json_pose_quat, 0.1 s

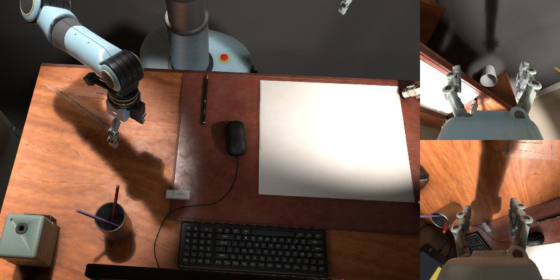R 402 -510 886, -3 -17 -98, -31 94 -16, 76. L 501 241 870, 0 0 -100, 0 100 0, 104. Camera 909 -666 1850, -33 28 -90, 66 75 -1
{"right": {"position": [0.402, -0.510, 0.886], "rotation": [0.029, 0.158, -0.984, 0.084], "gripper": 0.076}, "left": {"position": [0.501, 0.241, 0.870], "rotation": [0.000, 0.000, 1.000, 0.000], "gripper": 0.104}}

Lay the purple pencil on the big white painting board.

{"right": {"position": [0.419, -0.544, 0.895], "rotation": [0.052, 0.231, -0.964, 0.125], "gripper": 0.068}}
